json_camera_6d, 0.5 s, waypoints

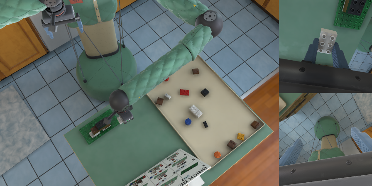R -293 -244 1084, 3 41 91, -97 22 -7, 110. L -72 113 1273, 3 40 92, -54 -76 35, 31. Camera 1335, -3 -40 -91
{"right": {"position": [-0.293, -0.244, 1.084], "rotation": [0.224, 0.888, -0.402, -0.974, 0.216, -0.066], "gripper": 0.110}, "left": {"position": [-0.072, 0.113, 1.273], "rotation": [-0.840, 0.507, -0.192, -0.542, -0.765, 0.348], "gripper": 0.031}}

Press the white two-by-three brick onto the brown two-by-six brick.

{"right": {"position": [-0.294, -0.244, 1.084], "rotation": [0.224, 0.888, -0.403, -0.974, 0.215, -0.067], "gripper": 0.110}, "left": {"position": [-0.217, 0.150, 1.266], "rotation": [-0.811, 0.543, -0.216, -0.584, -0.738, 0.337], "gripper": 0.001}}
